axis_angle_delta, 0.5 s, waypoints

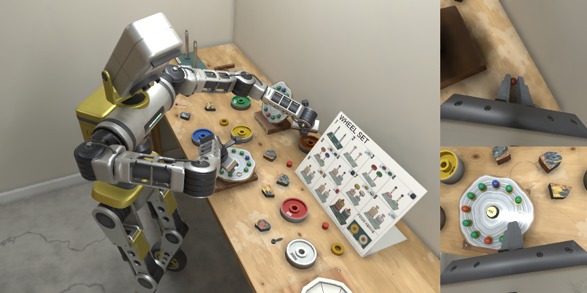R 313 163 72, 22 43 -88, 90 -44 1, 0. L 506 572 20, -8 60 -80, 99 12 0, 14. Base. Camera 638 -797 1088, -27 70 -66, 93 38 2

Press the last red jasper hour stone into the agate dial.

right position: 0.0 0.0 -0.4; rotation: -0.76 0.64 -0.02 0.8
left position: 0.3 -0.4 0.5; gripper: 0.0
base: 0.0 0.0 0.0
